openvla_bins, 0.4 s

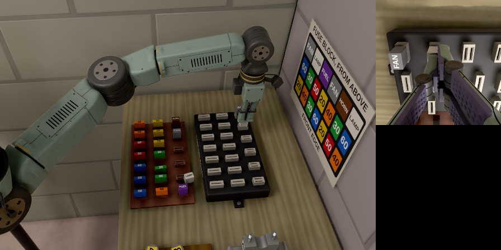R 168 -25 1027, 0 68 73, 10 73 -68, 0. Base. Camera 823, 1 -69 -73

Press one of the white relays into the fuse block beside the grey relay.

121 110 96 127 128 128 68 128 128 128
